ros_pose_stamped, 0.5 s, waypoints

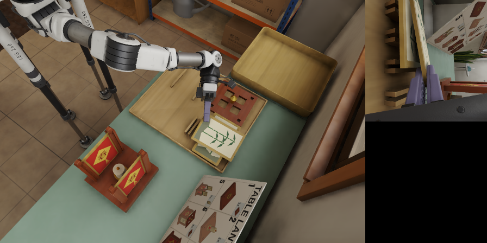R 800 267 80, 68 -63 -37, 26 -26 93, 4. Base. Camera 1050 -83 875, -33 31 -89, 62 78 4
pose: {position: {x: 0.8004, y: 0.2667, z: 0.0799}, orientation: {x: 0.762, y: 0.323, z: 0.229, w: 0.513}}
gripper: {position: 0.0045}
base: {forward: 0.0000, left: 0.0000, turn_left: 0.000}

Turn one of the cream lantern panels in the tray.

pose: {position: {x: 0.8026, y: 0.2624, z: 0.1205}, orientation: {x: 0.770, y: 0.337, z: 0.218, w: 0.497}}
gripper: {position: 0.0002}
base: {forward: 0.0000, left: 0.0002, turn_left: 0.000}
